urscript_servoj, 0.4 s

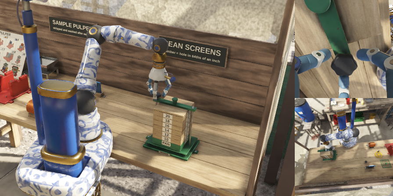R joints -14 46 -105 112 45 86 138, 258 -296 1067, 1 2 -100, -50 87 1, 47, tips 0 -32 146, 27 16 146, -27 16 146. Torso joints 519. Base. Camera -1229 -609 1859, 86 21 -47, 25 -97 3
servoj([-0.2430, 0.8084, -1.8351, 1.9546, 0.7848, 1.5057, 2.4066])
rq_move(170)
set_thumb([0.000, -0.032, 0.146])
set_index([0.027, 0.016, 0.146])
set_middle([-0.027, 0.016, 0.146])
set_torso([0.519])
set_base([0.000, 0.000, 0.0000])

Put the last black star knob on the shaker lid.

servoj([-0.2599, 0.7867, -1.8607, 1.9204, 0.7617, 1.5436, 2.4049])
rq_move(194)
set_thumb([0.000, -0.025, 0.144])
set_index([0.018, 0.010, 0.143])
set_middle([-0.018, 0.010, 0.143])
set_base([0.000, 0.000, 0.0002])
